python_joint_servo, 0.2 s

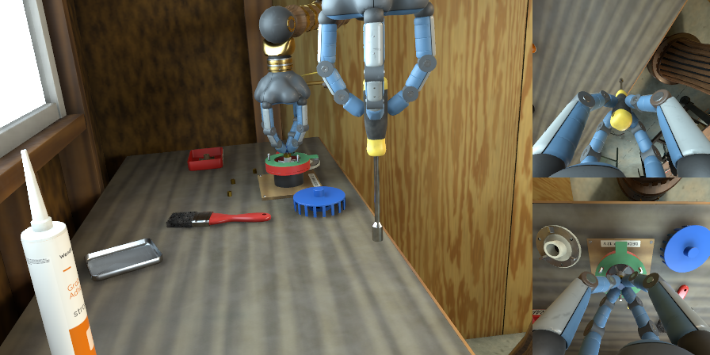R joints 62 68 -99 106 66 -88 7, 626 -314 1052, 0 1 -100, 78 63 1, 11, tips 0 -16 178, 15 0 178, 0 15 178, -15 0 179. L joints 55 100 -98 116 95 -78 127, 617 249 1250, 0 0 -100, -38 -92 0, 26, tips 0 23 177, 22 0 178, 0 -23 178, -21 0 177. Torso joints 564. Base. Camera 863 868 1383, -14 -94 -32, -98 18 -9
right.servo_j([1.088, 1.186, -1.728, 1.858, 1.156, -1.529, 0.126])
right.gripper.move(0.011)
right.move_thumb(0.000, -0.016, 0.178)
right.move_index(0.015, 0.000, 0.178)
right.move_middle(0.000, 0.015, 0.178)
right.move_ring(-0.015, 0.000, 0.179)
left.servo_j([0.956, 1.750, -1.716, 2.017, 1.666, -1.359, 2.215])
left.gripper.move(0.026)
left.move_thumb(0.000, 0.023, 0.177)
left.move_index(0.022, 0.000, 0.178)
left.move_middle(0.000, -0.023, 0.178)
left.move_ring(-0.021, 0.000, 0.177)
torso.move(0.564)
base.move(0.000, 0.000, 0.000)

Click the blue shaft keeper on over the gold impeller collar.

right.servo_j([1.091, 1.185, -1.731, 1.862, 1.154, -1.529, 0.127])
right.gripper.move(0.000)
right.move_thumb(0.000, -0.007, 0.173)
right.move_index(0.001, 0.000, 0.171)
right.move_middle(0.000, 0.003, 0.171)
right.move_ring(-0.001, 0.000, 0.171)
left.gripper.move(0.012)
left.move_thumb(0.001, 0.007, 0.168)
left.move_index(0.004, -0.003, 0.169)
left.move_middle(0.001, 0.001, 0.164)
left.move_ring(-0.006, 0.001, 0.169)
